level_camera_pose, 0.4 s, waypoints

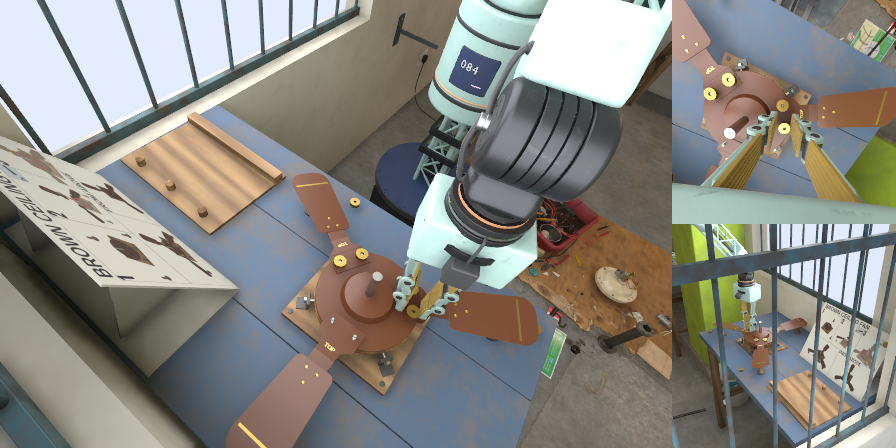R 194 515 229, -1 100 -1, 95 0 -32, 27. Camera 610, 10 81 58, 99 -12 0
R549629307499600499595500468027

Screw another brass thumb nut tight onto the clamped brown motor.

R547629304500600500595500470026
